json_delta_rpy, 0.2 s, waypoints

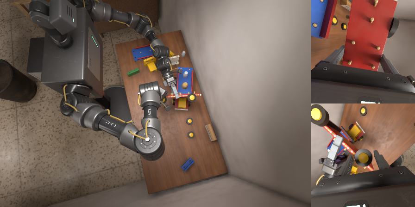R 464 -195 324, 29 12 -95, -57 -77 -27, 62. L 552 -159 262, 31 -89 -33, 0 -35 94, 100. Camera 402 -460 1310, 2 24 -97, 100 -7 0

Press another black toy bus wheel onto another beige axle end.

{"right": {"position": {"x": -0.2, "y": -2.0, "z": 4.0}, "rotation": {"roll": -0.4, "pitch": -0.6, "yaw": -0.2}, "grip": 0.60}, "left": {"position": {"x": -0.4, "y": -0.2, "z": 1.2}, "rotation": {"roll": -0.3, "pitch": -0.2, "yaw": 0.0}, "grip": 0.81}}
